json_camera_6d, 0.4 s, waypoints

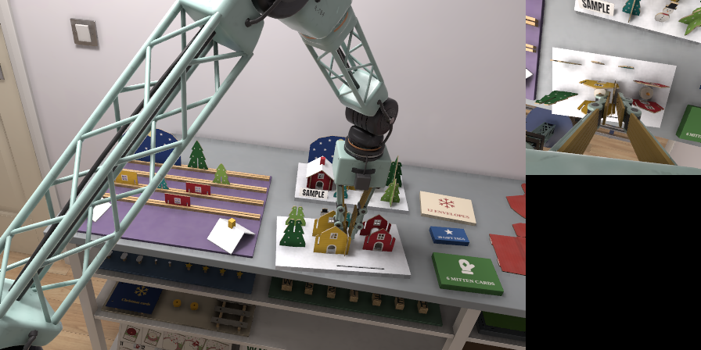R 217 139 1191, -6 82 57, 100 7 0, 17. Camera 857, 5 -82 -57
{"arm": {"position": [0.217, 0.139, 1.191], "rotation": [0.039, -0.567, 0.823, 0.998, 0.068, 0.000], "gripper": 0.017}}

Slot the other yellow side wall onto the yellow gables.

{"arm": {"position": [0.202, 0.076, 1.154], "rotation": [-0.004, -0.573, 0.820, 0.999, 0.040, 0.034], "gripper": 0.022}}
